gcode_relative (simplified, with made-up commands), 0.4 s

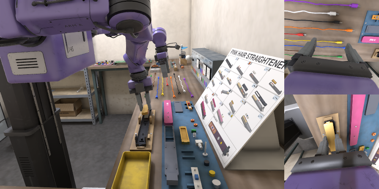R 354 53 51, 14 -5 -99, 99 -1 14, 24. L 455 386 121, 16 -2 -99, -15 -99 0, 94. Base. Camera 423 -661 348, -10 94 -32, 99 9 -7

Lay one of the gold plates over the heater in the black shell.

T1 G91 G1 X0.3 Y0.2 Z-0.7 A0.0 B0.0 C0.0 S0.0
